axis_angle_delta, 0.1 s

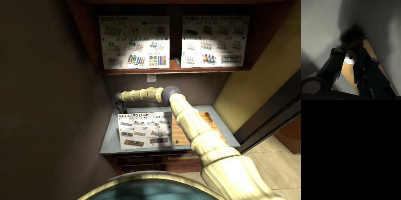R 822 230 66, 1 0 -100, 67 -74 1, 23. Base. Camera 135 -4 843, 76 -3 -65, -5 -100 0

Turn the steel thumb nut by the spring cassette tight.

position: -0.1 0.0 0.0; rotation: 0.00 0.04 -1.00 11.5; gripper: 0.0
